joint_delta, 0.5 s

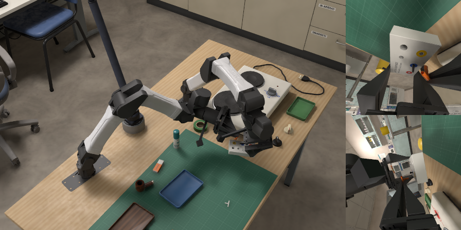R joints 65 38 94 -29 132 -76, 434 155 143, 91 38 -16, -19 3 -98, 3. L joints 19 41 53 77 110 55, 499 175 98, 25 28 -93, -61 79 7, 56. Camera 966 -694 1212, -51 50 -70, 71 71 -2

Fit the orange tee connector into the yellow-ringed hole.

R500507515484509508497 L500500500500500500490
